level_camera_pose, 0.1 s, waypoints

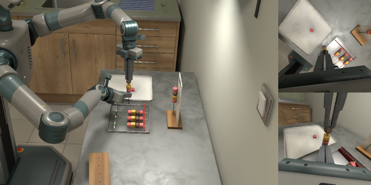R -26 945 1548, 56 44 71, 78 0 -62, 2. L -26 842 1547, 1 100 -1, 79 -2 -62, 8. Base. Camera 1005, 2 51 86, 100 -3 0
R494736637556544571578500438002 L494711637501600499579498438008 B500500500

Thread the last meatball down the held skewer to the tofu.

R494736637555544571579500438000 L494719637500600500579500439009 B500501500
